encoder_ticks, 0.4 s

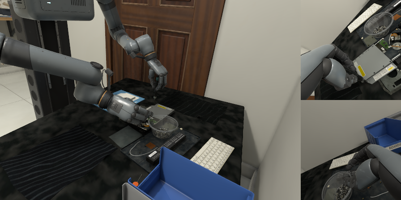R joints 38 44 -74 97 151 33 -16, 552 -1 628, 30 81 -50, 94 -35 1, 8, tips 17 29 123, 25 63 125, 6 44 75, -13 40 66. L joints -17 38 -27 122 1 -62 40, 425 250 622, -5 5 -100, -100 0 5, 8, tips 16 -34 123, 25 -58 124, 6 -59 124, -14 -43 56. Torso joints 527. Base. Camera 883 -468 960, -50 74 -44, 81 59 7
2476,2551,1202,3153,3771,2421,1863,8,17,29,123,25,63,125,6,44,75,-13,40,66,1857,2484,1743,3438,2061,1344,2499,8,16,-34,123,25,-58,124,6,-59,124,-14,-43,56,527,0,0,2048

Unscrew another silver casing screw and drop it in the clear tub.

2476,2552,1202,3154,3772,2421,1863,8,16,30,124,25,64,125,6,44,74,-13,40,66,1997,2823,1671,3426,2665,1610,1971,0,22,-70,105,23,-39,115,6,-40,113,-13,-42,57,526,0,0,2048
